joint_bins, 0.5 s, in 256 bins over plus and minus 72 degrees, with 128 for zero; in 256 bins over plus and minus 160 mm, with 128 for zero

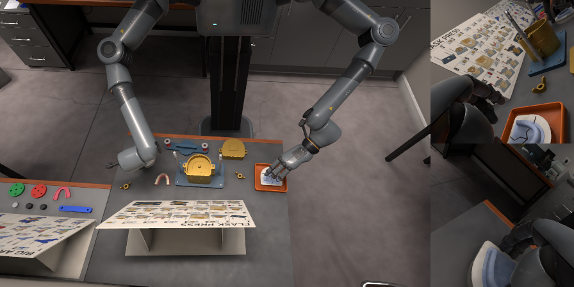R joints 44 51 -64 70 85 -101 -159, 476 -373 25, 0 0 -100, -100 -8 0, 74, tips 17 2 123, 28 92 124, 6 93 124, -13 41 57. L joints 38 67 -67 103 98 -15 -38, 555 168 76, 17 -22 -96, -52 81 -28, 75, tips 17 3 124, 28 -100 125, 6 -77 122, -14 -62 115. Torso joints 805. Base. Camera 931 -74 926, -50 0 -86, 0 100 0

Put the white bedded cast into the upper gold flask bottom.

128 128 128 128 128 128 128 156 128 128 128 128 128 128 128 128 128 128 129 127 128 128 128 128 128 128 128 255 128 128 128 128 127 127 128 122 128 127 117 127 128 128 128 128
